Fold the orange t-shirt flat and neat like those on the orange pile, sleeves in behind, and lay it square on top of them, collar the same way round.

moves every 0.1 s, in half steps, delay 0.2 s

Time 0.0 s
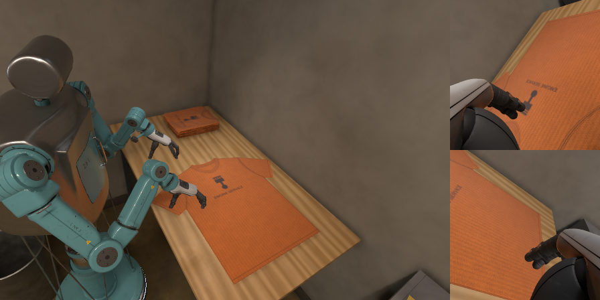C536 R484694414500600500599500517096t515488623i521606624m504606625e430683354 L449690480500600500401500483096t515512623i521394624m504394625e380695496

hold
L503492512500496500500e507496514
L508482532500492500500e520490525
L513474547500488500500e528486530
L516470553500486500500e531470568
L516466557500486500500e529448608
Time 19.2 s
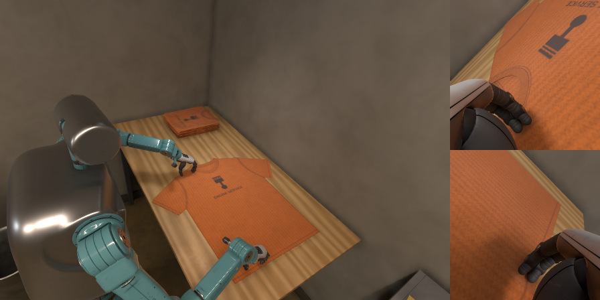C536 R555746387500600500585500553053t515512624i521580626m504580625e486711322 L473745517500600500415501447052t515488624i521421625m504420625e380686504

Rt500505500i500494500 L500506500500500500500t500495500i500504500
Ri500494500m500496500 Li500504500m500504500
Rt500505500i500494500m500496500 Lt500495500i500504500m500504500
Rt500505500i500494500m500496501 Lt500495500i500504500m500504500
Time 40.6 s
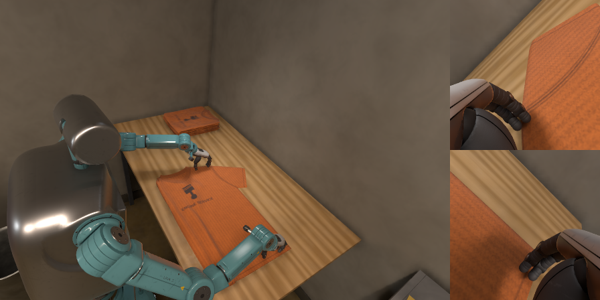C536 R575743399500600500585500553059t515510624i521584625m504584625e499701339 L493743529501600501415501447059t515490624i521416626m504416625e401688499

R500508500 L500508500
R500508500 L500508500
R500506500 L500508500
R500506500 L500506498
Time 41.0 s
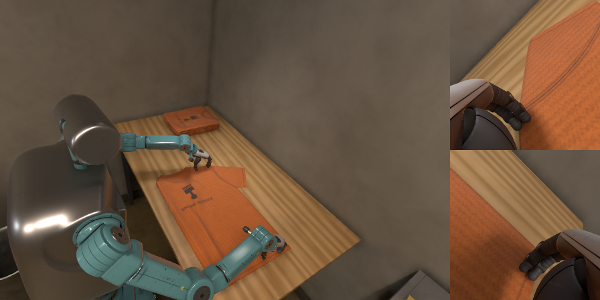C536 R575745399500600500585500553059t515510624i521584625m504584625e499701339 L493745529501600501415501447059t515490624i521416626m504416625e402688498

R500508500 L500508498
R500510500 L500510500
R500500500 L500500500
Li500499500
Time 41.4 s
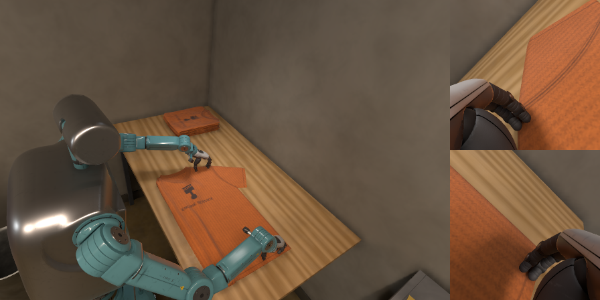C536 R575746399501600500585499553060t515509624i521584625m504584625e499701340 L493745529501600501415501447059t515490624i521416626m504416625e402689498

Lt501501500
hold
Rt501500500
hold
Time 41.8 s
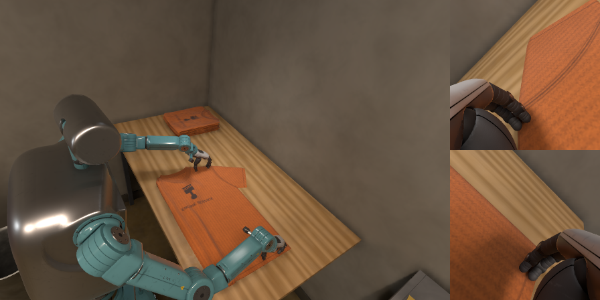C536 R575745399500600500585500553060t515509624i521584625m504584625e499701340 L493745529501600501415501447059t515490624i521416626m504416625e402689498

R500502500
R500504500m501501501 L500504500
hold
R500506500 L500506500i499500499
Rm500501500
R498508500
L500508500
Li501500501
Rt500499500
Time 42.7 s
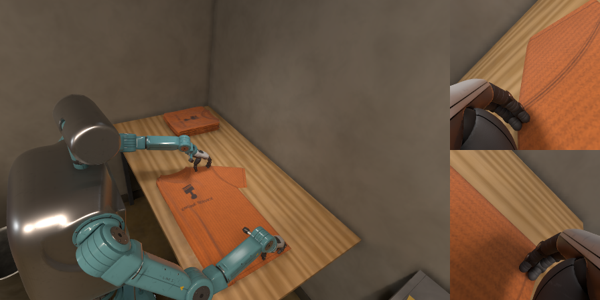C536 R575746399501600500585499553060t515510624i521584625m504584625e499701340 L493746529501600501415501447060t515491624i520416625m504416625e402689498

Ri499500500
hold
Rt500503500i500497500m500498500 Lt500497500i500503500m500503500
Rt500505500i500495500m500495500 Lt500495500i500505500m500505500
hold
R500508500t500505500i500495500m500495500 Lt500495500i500505500m500505500
Rt500505500i500495500m500495500 Lt500495500i500505500m500505500
Ri500495500m500495500 Li500505500m500505500
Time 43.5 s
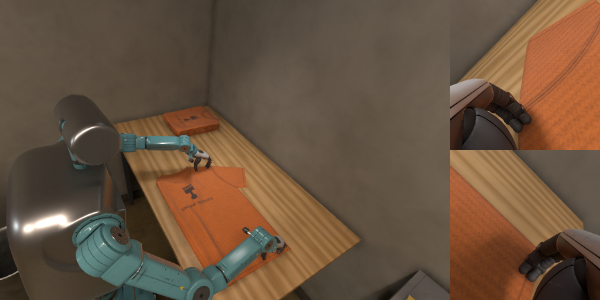C536 R575746399501600500585499553055t515512624i521581625m504581625e499701340 L493745529501600501415501447054t515489624i521420626m504420625e402689498

Rt500505500i500495500m500495500 Lt500495500i500505500m500505500
Ri500495500m500496500 Lt500495500i500505500m500505500
Rt500505500i500495500m500496500 Li500506500m500505500
Rt500505500i500495500m500496500 Lt500495500i500506500m500505500
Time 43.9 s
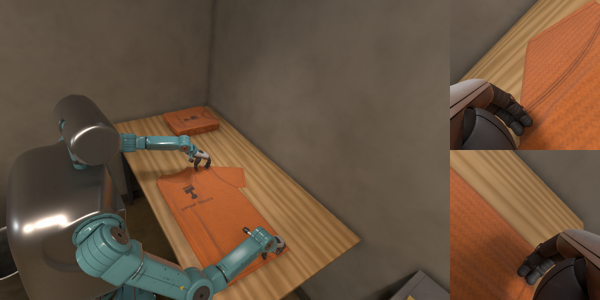C536 R575746399501600500585499553047t515514624i521576625m504576625e499701340 L493745529501600501415501447047t515487624i521424626m504425625e402689498

Rt500505500i500495500m500496500 L500510500t500495500i500506500m500505500
Rt500505500i500495500m500496500 Lt501495500i500506500m500505500
Rt500505500i500494500m500496501 Lt501495500i500506500m500505500
Rt500505500i500494500m500496501 L498508500t501494500i500506500m500505500
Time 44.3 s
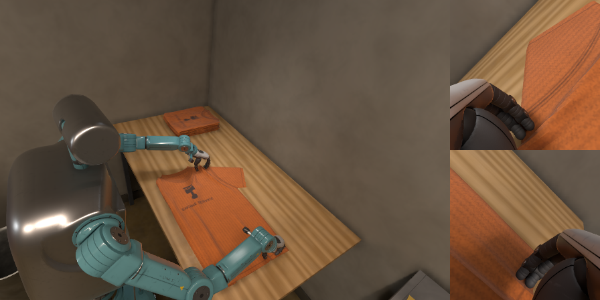C536 R575745399501600500585499553038t515517624i521571626m504571625e499701340 L493745529501600501415501447038t514484624i521430626m504431625e402689498

Rt500506500i500494500m500495500 Li500507500m500505500
Rt500506500i500494500m500495500 Lt500494500i500507500m500505500
Rt500506500i500493500m500495500 Lt500494500i500507499m500505500
Rt500506500i500493500m500495500 Lt500494500i500508499m500505500
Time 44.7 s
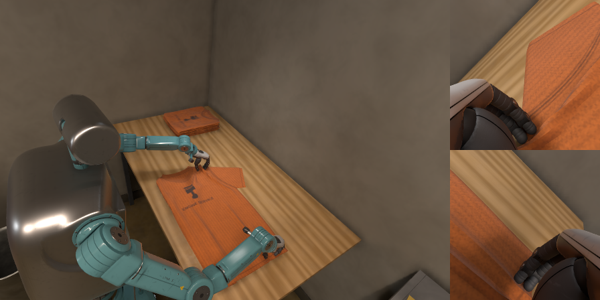C536 R575745399501600500585499553029t515521625i521565626m504566625e499701340 L493745528501600501415501447027t515480624i521437626m504438625e402689498

Rt500507500i500493500m500495500 Lt500494500i500507500m500505500
Rt500507499i500492499m500495500 Lt500493500i500505500m500505500
Rt500508499i500491499m500495500 L500510502t500492500i500506499m500505500
R500508500t500508500i500492499m500495500 Lt500492500i500507499m500506500
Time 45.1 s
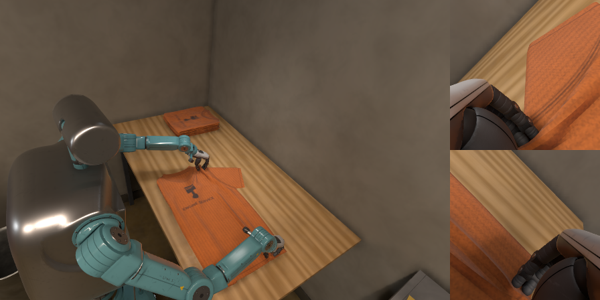C536 R575745399501600500585499553020t515525625i521559626m504560625e499701340 L493745528501600501415501447017t515476625i521444626m504443625e402689498

R500508500t500506500i500493498m500495500 Lt500492500m500506500
Rm500495500 L500508502t500495499i500501500m500501500
Rt500502499m500494500 Lt502480494i498510496m500506497
Rm500494499 Lt504466487i497518491m501511494
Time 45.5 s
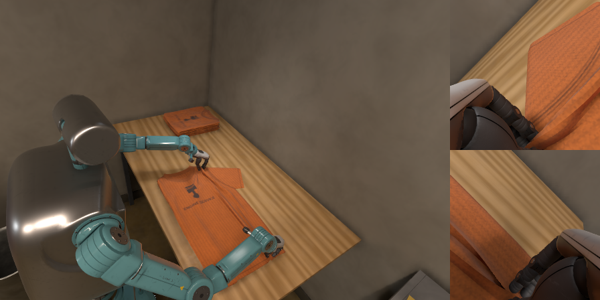C536 R574745399501600500585499553007t516530625i522550626m505554626e499701340 L493745528501600501415501447004t515470626i522451625m504450626e402689498

Rt500513497i499497499m500498498 Lt505459480i497525486m501515492
Rt502527491i498488495m500495496
Rt504538483i497480489m500491493
Rt504540480i497477487m501488493 Lt505460480
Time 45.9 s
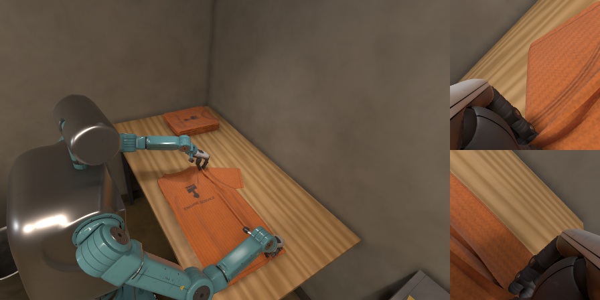C536 R575745399501600500585499553004t516530625i521548625m504549626e499701340 L493745529501600501415501447001t515467625i521453625m506451626e402689498

L498508500
Rt504539481m503490495
Ri497477487 Lt505460480
Rt504540481m503490495
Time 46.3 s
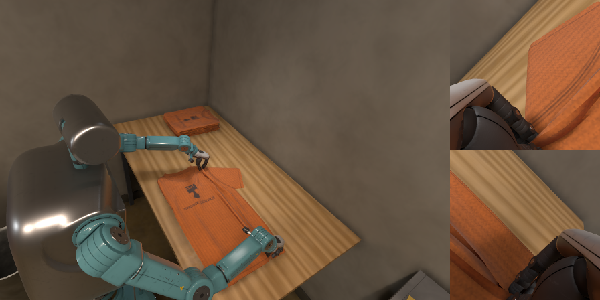C536 R575745399500600500585499553000t516534625i521548625m502548624e499701340 L493745528501600501415501447000t515467625i521452625m505451626e402689498

R500510500i497476487m503489494 L500510500
Rt504540480
R500508500i497475486m503489494
Rt504540480
hold
Rm502488494
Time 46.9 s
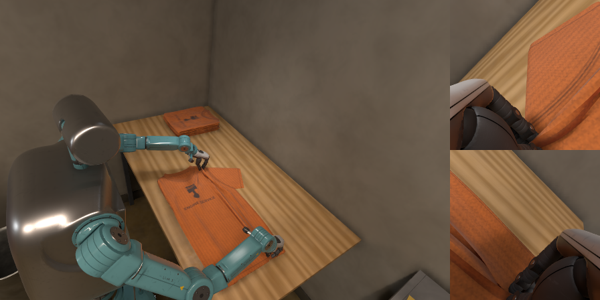C536 R574745399501600500585499553000t516534625i521548625m503548624e499701340 L493745528501600501415501447000t515467625i521452625m505451626e402689498

hold
L498508500
hold
Rt504541480
hold
L500510500
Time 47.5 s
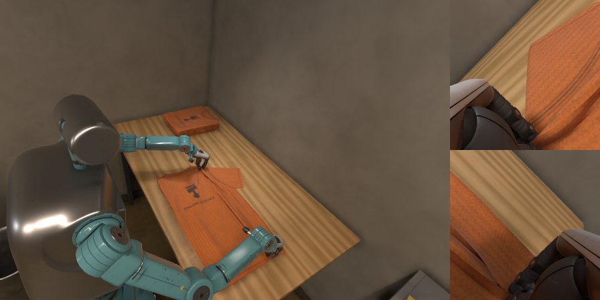C536 R574745399501600500585499553000t516534625i521548625m503547625e499701340 L493745528501600501415501447000t515467625i521452625m505451626e402689498

hold
hold
Rt504541479
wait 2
R498496494 L494496500498500502500
R493484490 L490482499
R491472489500498502500 L488470497
R489462489 L484464495498500502500
R489460489 L484462493
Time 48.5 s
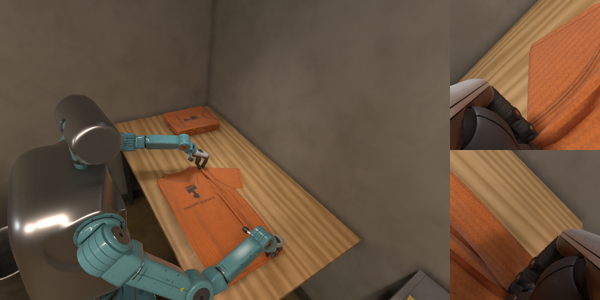C536 R573743398500600500585500553000t517535625i521549625m503547625e499702338 L492743528500600500415500447000t515467625i521452625m505451626e401688499

R487462489 L484460493
R483460487 L481460489500500500500
R481460485 L479460489
R479458485 L477458487
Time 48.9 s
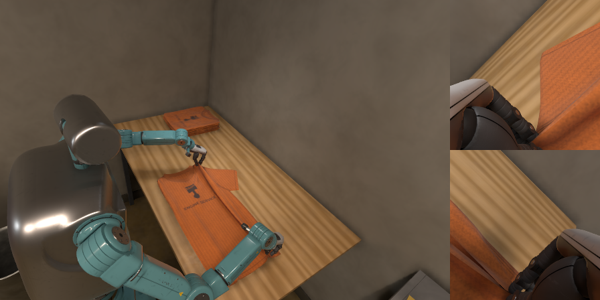C536 R571735396500600500584500554000t517535625i521549625m503547625e499701335 L488735527499600499415499447000t515467625i521452625m505451626e396686502

R479456485 L477456487
R477456486 L477456486
R475458484 L477456484
R473456484 L475456482
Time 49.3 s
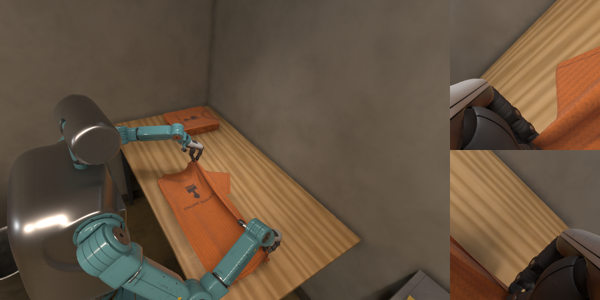C536 R566725393500600500584500554000t517535625i521549625m503547625e499701330 L483726524499600500415499447000t515467625i521452625m505451626e391683504

R473456484 L473456482
R473456482 L473456482
R471458482 L473456482
R471458482 L471458482
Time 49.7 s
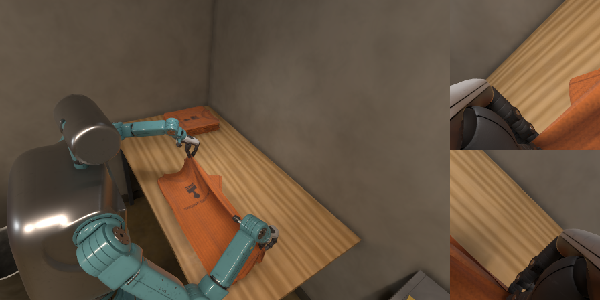C536 R560716389500600500584500554000t517535625i521549625m503547625e499701327 L478716520499600500415499447000t515467625i521452625m505451626e386680506

R471458482 L471460480
R469460480 L471460480e477474510
R468462478 L469460480
R469462480 L469462480
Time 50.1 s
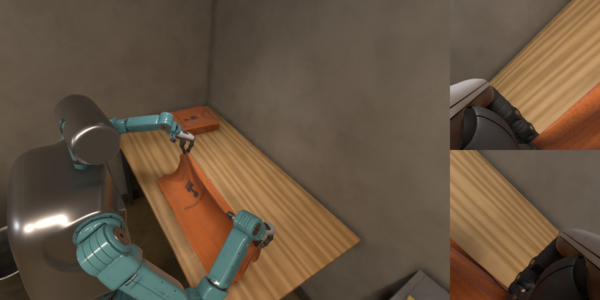C536 R554707385500600501584500554000t517535625i521549625m503547625e499700323 L472707516500600500415500447000t515467625i521452625m505451626e381676508

R469462480 L469462480
R469464480e509482477 L469464480
R468466478e512474467 L469466480
R469468480e512470463 L469468480
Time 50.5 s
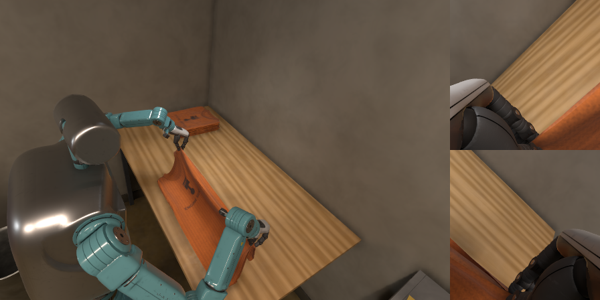C536 R547699381500600501584500554000t517535625i521549625m503547625e500698320 L465699511500600500415499447000t515467625i521452625m505451626e375671510

R471470480e512468463 L469468480
R471470480e510466463 L469470482
R471472480e508464463 L471472482
R471474482e506464464 L471474482
